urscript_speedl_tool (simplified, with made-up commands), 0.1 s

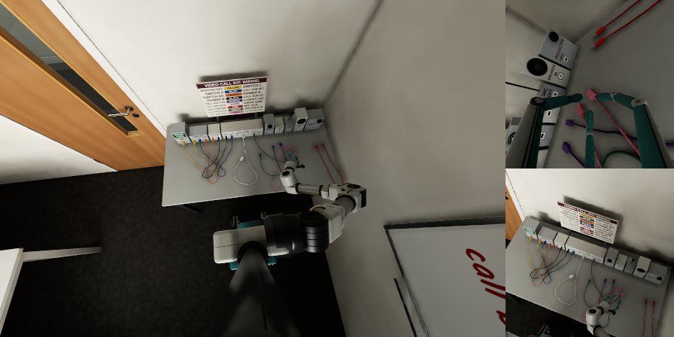R 296 1159 554, 32 53 79, -20 85 -49, 34, tips 0 -23 200, 20 12 199, -20 12 199. Base. Camera 1203, 0 93 36, 100 0 0

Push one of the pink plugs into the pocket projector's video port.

speedl(in_tool([0.000, -0.013, 0.105, 0.01, 0.02, 0.03]), a=5)
rq_move(206)
set_thumb([0.000, 0.000, 0.000])
set_index([0.000, 0.000, 0.000])
set_middle([0.000, 0.000, 0.000])
set_base([0.000, 0.000, 0.00])
